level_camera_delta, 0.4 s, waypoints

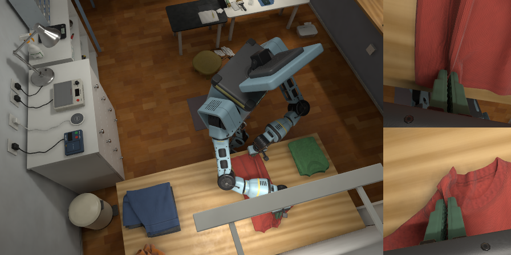R 496 1591 190, 8 88 -46, -97 -4 -24, 5. L 395 1595 576, -3 100 -1, -97 -3 -23, 3. Base. Camera 2414, 0 90 44, 100 1 0

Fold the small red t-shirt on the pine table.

R476466493499501506501 L475468495499499507497 B500500500
